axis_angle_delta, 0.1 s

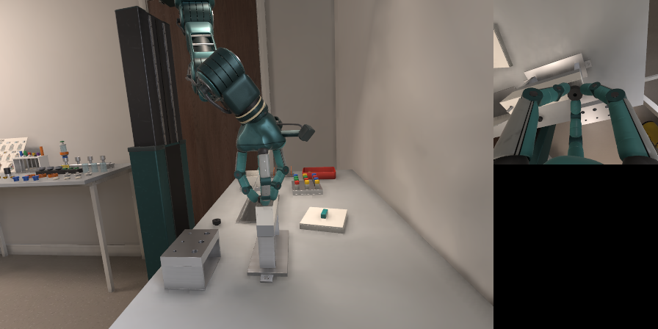R 356 -422 158, 0 0 -100, -69 -73 0, 21, tips 0 -20 153, 15 9 152, -17 10 153. Base. Camera 459 -938 317, -25 95 -18, 97 24 -7

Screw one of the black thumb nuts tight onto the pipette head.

position: 0.0 -0.1 0.0; rotation: 0.03 0.03 -1.00 1.0; gripper: 0.3; thumb: 0.0 2.7 -1.7; index: -3.0 -1.7 -2.4; middle: 3.2 -1.9 -2.6
base: 0.0 0.0 0.0
